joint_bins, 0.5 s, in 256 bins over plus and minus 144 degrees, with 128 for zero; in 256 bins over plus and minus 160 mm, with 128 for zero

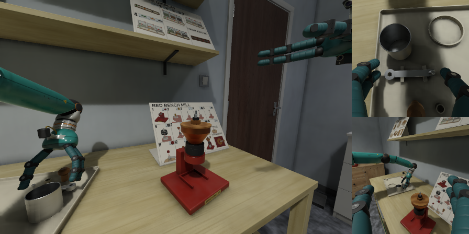R joints 48 45 9 91 121 -82 42, 488 -193 386, 11 99 -7, 99 -10 6, 126, tips 0 -75 146, 12 74 147, -12 74 147. L joints 86 50 -105 33 -49 101 100, 474 392 51, -52 -20 -83, -28 96 -6, 108, tips 0 63 146, 12 -62 147, -12 -62 147. Torso joints 479. Base. Camera 200 9 274, 99 9 -14, 9 -100 0

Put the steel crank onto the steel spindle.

128 128 128 128 128 128 128 255 128 128 128 128 128 128 128 128 128 128 128 128 128 128 127 129 229 128 131 128 128 126 128 128 126 128 128 128 128 128
